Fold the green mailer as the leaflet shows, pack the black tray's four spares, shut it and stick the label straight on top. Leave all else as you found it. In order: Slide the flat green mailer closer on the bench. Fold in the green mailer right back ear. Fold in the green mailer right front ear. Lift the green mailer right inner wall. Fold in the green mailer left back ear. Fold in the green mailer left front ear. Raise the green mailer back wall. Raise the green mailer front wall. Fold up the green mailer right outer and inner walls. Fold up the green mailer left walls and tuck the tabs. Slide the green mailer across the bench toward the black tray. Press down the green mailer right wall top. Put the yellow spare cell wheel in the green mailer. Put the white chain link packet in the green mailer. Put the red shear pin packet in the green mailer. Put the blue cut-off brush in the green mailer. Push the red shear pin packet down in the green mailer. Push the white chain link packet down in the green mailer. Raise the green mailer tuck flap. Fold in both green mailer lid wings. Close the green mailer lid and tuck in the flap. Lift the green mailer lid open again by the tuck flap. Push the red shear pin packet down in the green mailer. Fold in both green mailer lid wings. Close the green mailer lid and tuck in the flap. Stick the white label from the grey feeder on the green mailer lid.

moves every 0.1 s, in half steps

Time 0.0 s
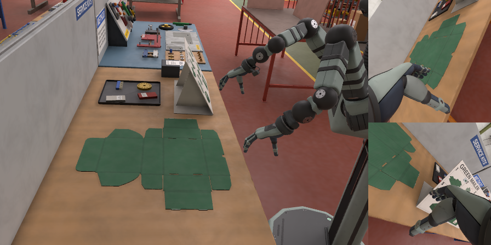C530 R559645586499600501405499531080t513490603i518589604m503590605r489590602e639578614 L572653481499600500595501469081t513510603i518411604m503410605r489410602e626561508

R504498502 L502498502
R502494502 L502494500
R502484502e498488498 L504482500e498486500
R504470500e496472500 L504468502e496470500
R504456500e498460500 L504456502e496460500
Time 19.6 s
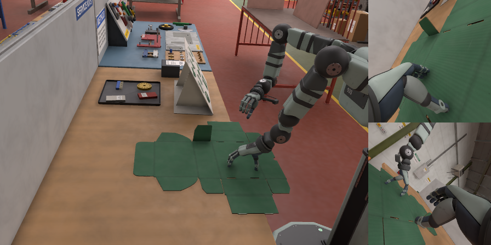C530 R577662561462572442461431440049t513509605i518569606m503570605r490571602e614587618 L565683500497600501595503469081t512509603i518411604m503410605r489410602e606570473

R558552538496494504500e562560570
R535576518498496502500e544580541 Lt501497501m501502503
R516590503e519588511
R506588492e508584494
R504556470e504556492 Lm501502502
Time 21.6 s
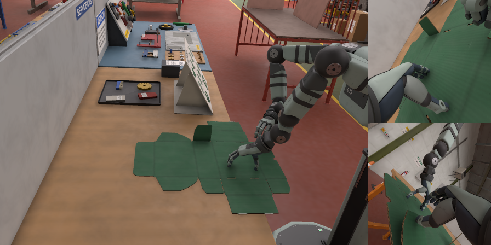C530 R587675528463571440463429440046t513511604i518569606m503570605r490571602e611610614 L565683500498600501595503469081t513508603i518411604m503410605r489410602e606570473

R498516492t501500500
R500498496
R500472496t500499500 Lm500501502
R502446494t500498500 Lt500497500
R514426497
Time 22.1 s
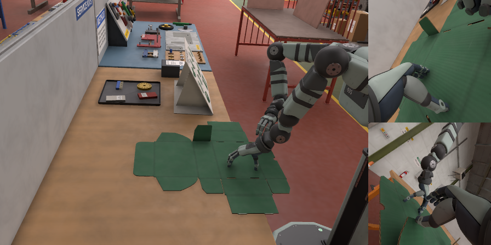C530 R588670527463571440463429440047t513510604i518569606m503570605r490571602e611607614 L565683500498600501595502469081t513508603i518411604m503411604r489410602e606570473

R526416506 Lt500498500m500501503
R520426535498506500500e541446555
R506448566498514502500e562464570
R491476586496518504500
R478500595496520504500
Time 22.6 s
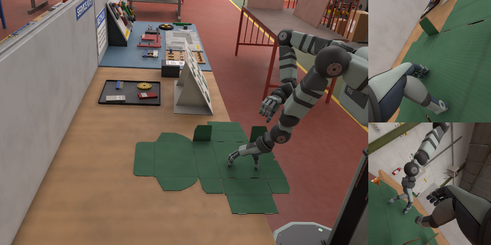C530 R591654540456569442459428444048t513509604i518569606m503570605r490571602e623594629 L565683500497600501595503469081t513508603i518411604m503410605r489410602e606570473

R472514599494520502500
R472522597494520500500 Lm501502502
R472536593492516498500
R475546583490512497500
R485532549494506498500
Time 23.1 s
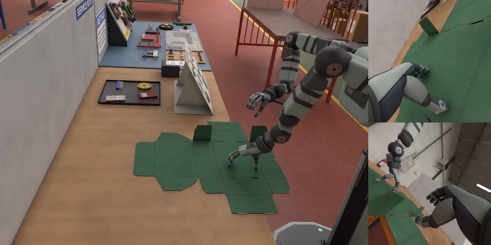C530 R584661567448565445451424457048t513509604i518569606m503570605r490571602e636598637 L565683500497600501595503469081t513508603i518411604m503410605r489410602e606570473

R493512516
hold
Lt501498501
hold
hold
R496502496 Lt501498500
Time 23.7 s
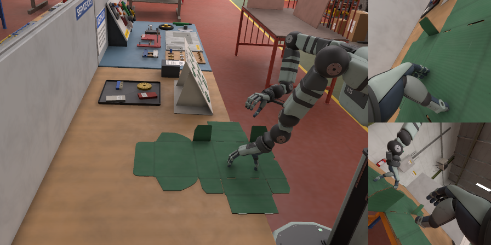C530 R584663569448565445450424458048t513509604i518569606m503570605r490571602e636599637 L565683500497600501595503469081t513508603i518411604m503410605r489410602e606570473

R494502496
hold
hold
hold
R488530533496504498500
R480560565490508495500e504552496 Lm500502501
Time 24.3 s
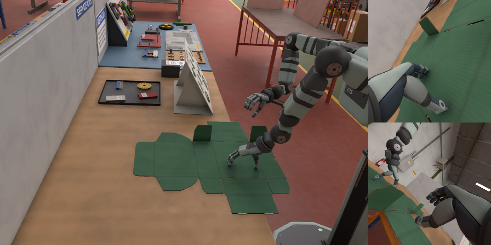C530 R582665572447565445449424459048t513509604i518569606m503570605r490571602e636601637 L565683500497600501595503469081t513508603i518411604m504410605r489410602e606570473

R481580555492506496500e503572490 Lm500502501
R482586531e497578482 Lt500499500
R473568510e487568475
R464542500e481546475 Lm501502502
R458514494e481516483
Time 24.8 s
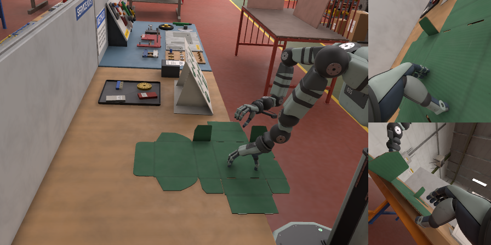C530 R575683580447563444447423464048t513509604i518569606m503570605r490571602e634618632 L565683500498600501595502469081t513508602i518411604m503410605r489410602e606570473

R458486494e486490495
R470446492502500500500e501454516
R489414487504498502500e520426533
R500402470506494502500t499500500e534422536 Lm501502503
R503406454508490500500t499501500
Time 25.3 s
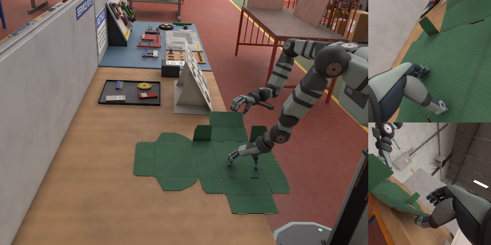C530 R569670577447564445448424462049t513508604i518569606m503570605r490571602e636605636 L565683500498600501595502469081t513508602i518411604m503410604r489410602e606570473

R506414440510488499500
R506424430512486499500 Lm500502503
R507434420512486499500t500502500
R505444414512488499500
R503458408512486497500t501503500
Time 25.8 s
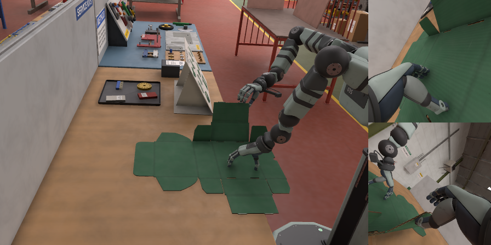C530 R571648557454571446453429447050t511508604i518569606m503570605r490571602e639592638 L565683500497600501595503469081t513508603i518411604m503410606r489410602e606570473

R504472402510482495500
R503488408510486493500 Lm501502502
R503500422513490491500t502503500 Lm501502501
R510504473508494492500
R521504523
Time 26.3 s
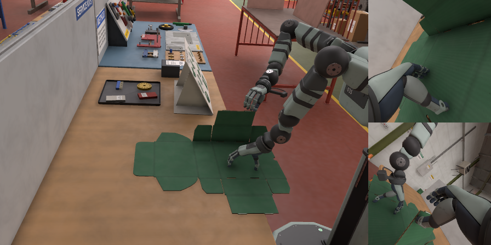C530 R573645538465579449455438435047t512510604i518569606m503570605r490571602e626584630 L565683500497600501595503469081t514508602i518411604m504411605r489410602e606570473

R533508546500498500500 Lm500502502
R537510544t501500501 Lt499498501
R523506523t500499500
R506502504t500498500
Rt499498500 Lt500498500
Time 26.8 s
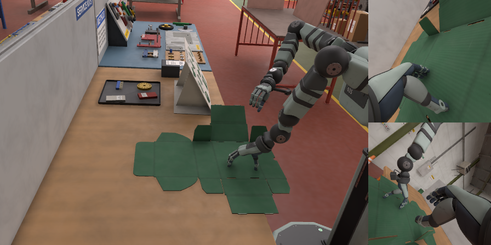C530 R581646546465579449456438435047t513510605i518569606m503570605r490571602e636586637 L565683500497600501595503469081t513508603i518411604m503411605r489410602e606570473

hold
R498502498
Lm500502502
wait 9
R498500498
Lm501502503
hold
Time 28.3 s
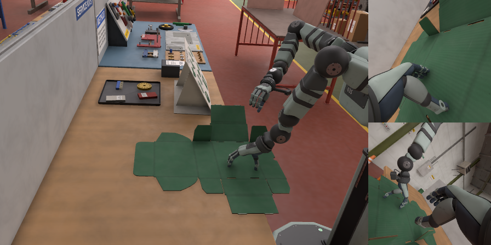C530 R581646546465579449456438435049t512508605i518569606m503570605r490571602e636586637 L565683500497600501595503469081t513508603i518411604m503410605r489410602e606570473

hold
Lm501502502
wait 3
R489506489509508490500t500498500i500503500m500502500r500502500 L504500494499502490500t499490503i500506501m500503500r500502500
R479512481515518481500t500494500i500507500m500506500r500506500 L501476488500504494500t500488502i500509501m500506500r500505500
R477514475519522479500t500491500i500510500m500509500r500509500 L484456469506506508500t500491501i500511500m500510499r500508500
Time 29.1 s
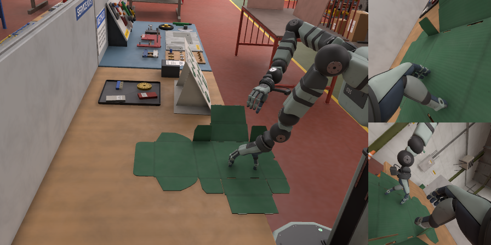C530 R579648545467582454450443435051t512508605i518571606m503571605r490572602e633583634 L565682499499600500595501468077t513503604i518415605m504412606r490412602e607568472

R484512473521522479500t500489500i500511500m500511500r500511500 L475446450511510523500t500492500i500510500m500510500r500510500
R486512473521520477500t500489499i500508500m500511500r500510500 L471448442512512531500t500498500i500505500m500510500r500511500
R481514475520520475500t500490498i500509498m500511499r500508500 L468454440514512533500t500498500i500506500m500511500r500511500
R477518479520522475500m500507500r500507500e449448421 L464462440514512531500t500498500i500505500m500505500r500504500
R475518478521522477500i500504499e453450413 L461472442514512531500m500504500r500504500
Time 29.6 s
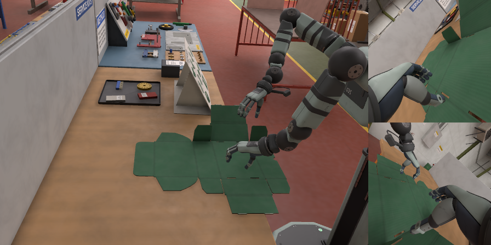C530 R572652539481596478425471440080t512491603i518587604m503589605r489588603e619568617 L555668484473595513587530460052t513493605i518429605m504428605r490428602e608565453

R475516478521524477500m500501500 L460482439514512531500t500494500i500504500
R475516478521524477500 L458494437516514531500t501480497i500512499m500507499
R475530474519522479500 L456502435518514531500t500500499i500499500m500501500
R476544469517520481500 L456508435518514529500t500505500i500496500
R480566467511512487500 L454514439516514529500
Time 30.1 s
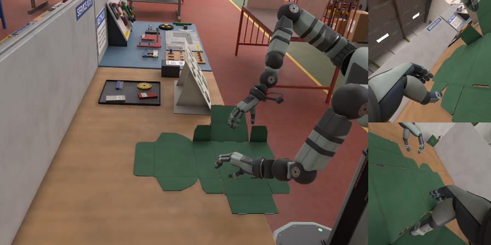C530 R565660532498600498411498454080t512490603i518589604m503590605r489590602e607561590 L541666467451581532569559458042t513487604i518432605m504431605r490430602e608585435

R486580467504506494500 L455520449514514527500
R491580479 L462532470509508517500e518616475
R496566492 L470540492504502508500
R502538500 L484526501
R502512502
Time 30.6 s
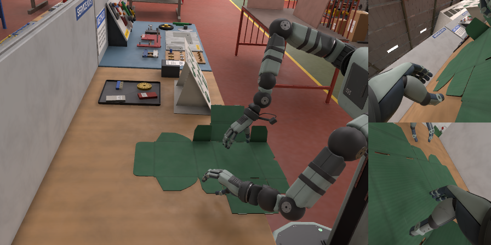C530 R562678527501600500410501457080t512490603i518589604m503590605r489590602e600574580 L531675460443571541558570458048t513491604i518430605m504430605r490430602e612610430

hold
L502498502500500500500
hold
hold
hold
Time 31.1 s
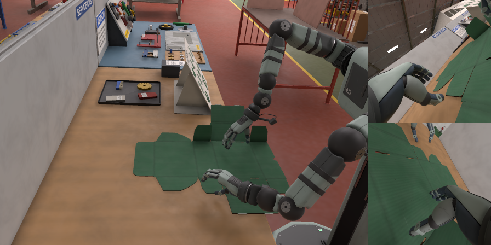C530 R562678527501600500410501456080t512490603i518589604m503590605r489590602e600574580 L531675460443571542558570458048t513491604i518430605m504430605r490430602e612611430

hold
R504498504 L504496502
R506496506 L504494504
R506496504 L504494506
hold
